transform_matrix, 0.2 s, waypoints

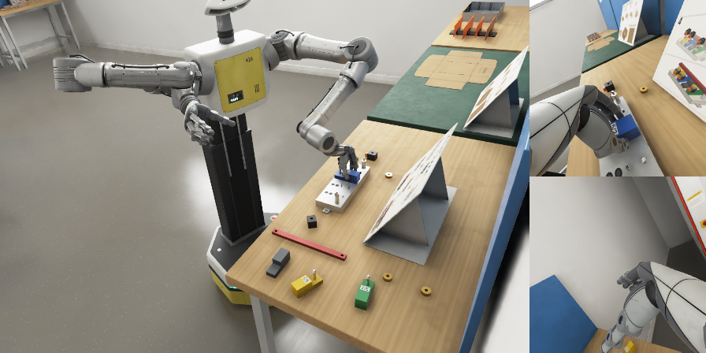R 529 -325 434, 85 42 -31, 48 -86 17, 104, tips 9 -10 133, 25 112 135, 7 113 135, -11 113 131. L 574 148 64, 21 9 -97, 36 -93 0, 36, tips 14 -25 134, 26 -77 136, 7 -77 136, -11 -44 65. Base. Camera 1422 -748 935, -70 43 -57, 58 81 -11
right matrix: 0.191 0.483 0.855 0.529 0.294 -0.859 0.419 -0.325 0.936 0.171 -0.306 0.434; gripper: 0.104; thumb: 0.009 -0.010 0.133; index: 0.025 0.112 0.135; middle: 0.007 0.113 0.135; ring: -0.011 0.113 0.131
left matrix: 0.908 0.363 0.208 0.574 0.353 -0.932 0.086 0.148 0.225 -0.005 -0.974 0.064; gripper: 0.036; thumb: 0.014 -0.025 0.134; index: 0.026 -0.077 0.136; middle: 0.007 -0.077 0.136; ring: -0.011 -0.044 0.065
base: 0.000 0.000 0.000

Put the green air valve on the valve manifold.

right matrix: 0.191 0.482 0.855 0.529 0.295 -0.859 0.419 -0.326 0.936 0.172 -0.306 0.434
left matrix: 0.908 0.363 0.210 0.573 0.352 -0.932 0.086 0.150 0.227 -0.005 -0.974 0.063; thumb: 0.015 -0.025 0.134; ring: -0.011 -0.043 0.071
